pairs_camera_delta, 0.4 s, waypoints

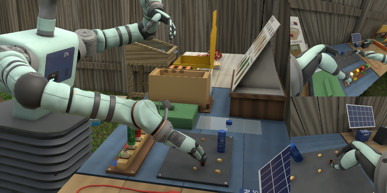R 148 167 1041, 52 60 61, 62 23 -75, 13, tips 13 22 105, 13 58 106, 5 37 62. L 44 -226 1331, -37 80 -48, -92 -23 32, 81, tips 13 10 103, 18 -89 104, 3 -89 105. Base. Camera 1351, 0 -96 -29

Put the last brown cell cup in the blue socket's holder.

R: position x=+12 y=+15 z=+14 grip=+1 thumb thumb_x=+0 thumb_y=+0 thumb_z=+0 index index_x=+0 index_y=+0 index_z=+0 middle middle_x=+1 middle_y=+0 middle_z=-1 | L: position x=+0 y=+0 z=+0 | base forward=+0 left=+0 turn_left=+0.0
